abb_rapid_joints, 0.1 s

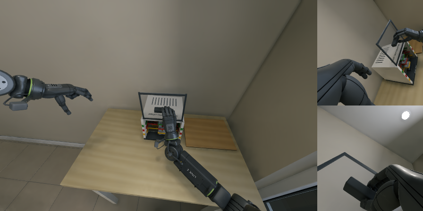R joints 12 15 -42 96 -124 -45 126, 552 -43 311, 99 12 4, -4 7 100, 14, tips 12 26 104, 17 52 105, 4 52 105, -10 52 103, -23 49 92. L joints 92 83 -78 111 111 -56 -20, 482 297 422, 14 -15 -98, -68 70 -21, 77, tips 13 6 104, 20 -84 105, 5 -84 105, -8 -33 55, -18 -33 50. Torso joints 921. Base. Camera 138 -1 718, 74 -3 -67, -4 -100 0
T_ROB_R: MoveAbsJ [12.5,15.1,-41.6,96.0,-124.5,-44.5,125.8], vmax, fine, tool0;
T_ROB_R: g_MoveTo 14.3;
T_ROB_R: Set_thumb [12.5,25.6,104.1];
T_ROB_R: Set_index [17.1,52.4,105.2];
T_ROB_R: Set_middle [3.6,52.5,104.8];
T_ROB_R: Set_ring [-10.2,52.1,102.9];
T_ROB_R: Set_little [-23.0,49.1,91.9];
T_ROB_L: MoveAbsJ [92.2,83.1,-78.5,111.4,111.1,-55.8,-20.4], vmax, fine, tool0;
T_ROB_L: g_MoveTo 76.7;
T_ROB_L: Set_thumb [13.0,5.6,104.5];
T_ROB_L: Set_index [19.9,-83.5,105.3];
T_ROB_L: Set_middle [5.4,-83.8,105.4];
T_ROB_L: Set_ring [-8.0,-33.4,55.4];
T_ROB_L: Set_little [-18.0,-32.6,49.7];
Set_torso [920.6];
Set_base [0.0,0.0,0.0];

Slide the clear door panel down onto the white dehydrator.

T_ROB_R: MoveAbsJ [12.6,15.2,-42.2,94.7,-124.9,-45.9,127.1], vmax, fine, tool0;
T_ROB_R: g_MoveTo 0.5;
T_ROB_R: Set_thumb [13.5,52.6,93.1];
T_ROB_R: Set_index [16.8,36.5,99.0];
T_ROB_R: Set_middle [3.7,45.4,101.6];
T_ROB_R: Set_ring [-10.2,46.1,100.9];
T_ROB_R: Set_little [-23.5,49.7,91.9];
T_ROB_L: MoveAbsJ [92.2,83.1,-78.5,111.5,111.1,-55.8,-20.4], vmax, fine, tool0;
T_ROB_L: Set_thumb [13.2,6.2,104.1];
T_ROB_L: Set_index [19.8,-84.3,105.3];
T_ROB_L: Set_middle [5.4,-84.2,105.4];
T_ROB_L: Set_ring [-8.0,-33.7,54.8];
T_ROB_L: Set_little [-18.0,-32.9,49.7];
Set_base [0.1,0.0,0.0];
